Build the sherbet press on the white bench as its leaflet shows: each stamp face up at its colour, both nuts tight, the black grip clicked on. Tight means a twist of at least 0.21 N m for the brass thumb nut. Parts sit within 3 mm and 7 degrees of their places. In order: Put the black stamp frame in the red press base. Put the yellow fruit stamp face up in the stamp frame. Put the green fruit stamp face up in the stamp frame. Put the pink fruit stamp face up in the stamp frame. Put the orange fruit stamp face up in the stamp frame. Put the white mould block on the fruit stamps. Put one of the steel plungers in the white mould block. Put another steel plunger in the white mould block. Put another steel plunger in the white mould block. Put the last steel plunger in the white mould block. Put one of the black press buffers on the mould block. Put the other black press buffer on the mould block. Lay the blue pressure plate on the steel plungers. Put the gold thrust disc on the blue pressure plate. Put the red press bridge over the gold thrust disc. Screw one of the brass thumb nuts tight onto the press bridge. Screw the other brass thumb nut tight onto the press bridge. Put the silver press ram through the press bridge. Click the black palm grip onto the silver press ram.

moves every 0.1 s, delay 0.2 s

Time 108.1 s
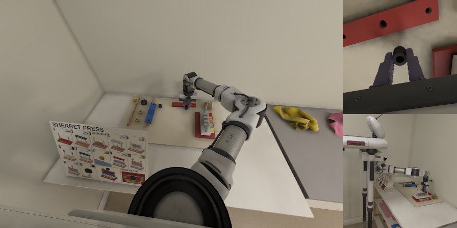C550 R526651392500600500599500490023e563574312 E507550

R516465468
R518469465
R518472463
R519474461
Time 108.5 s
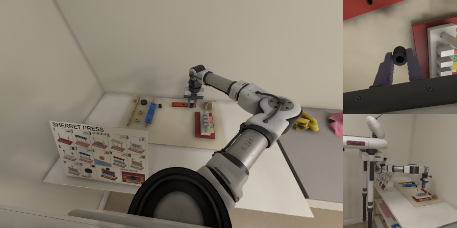C550 R532636378500600501599500490023e573564299 E507550

R520476459
R521479458
R521483457
R521488457
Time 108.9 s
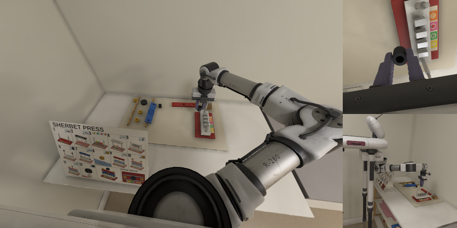C550 R541625361500600501599500490023e582556281 E507550

R520494459
R515505471
R508515485
R503513494
